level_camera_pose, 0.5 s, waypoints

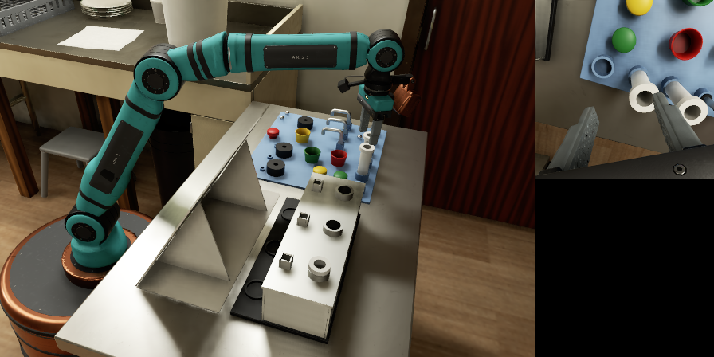R 285 579 1023, 0 100 0, -21 0 98, 57. Base. Camera 748, 2 58 81, 100 -3 0
R571645506500600500479500598057 B500500500

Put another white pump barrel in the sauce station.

R574650513500600500476500597057
